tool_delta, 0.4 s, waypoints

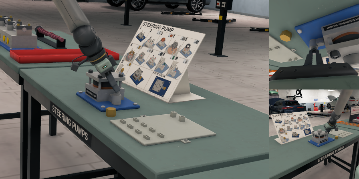R -37 394 1523, 53 84 16, -28 0 96, 11. Base. Camera 460, 2 25 97, 100 -7 0

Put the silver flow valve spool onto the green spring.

R501500502501500500489 B500500500
